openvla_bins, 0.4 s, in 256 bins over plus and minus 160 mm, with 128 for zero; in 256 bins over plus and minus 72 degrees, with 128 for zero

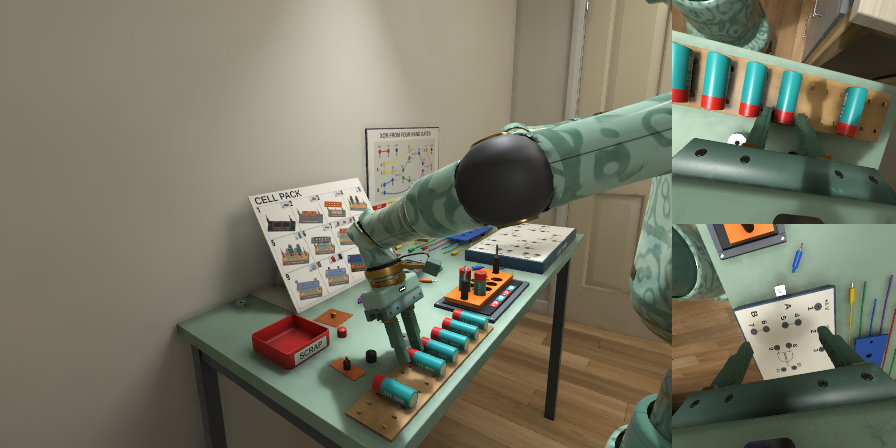R 505 -31 1068, 5 97 23, -75 -12 66, 92. L 127 216 632, 30 95 -1, -67 20 -71, 34. Base. Camera 388, -5 -97 -22

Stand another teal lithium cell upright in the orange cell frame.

128 128 128 128 128 128 212 128 130 128 128 128 128 77 128 128 128
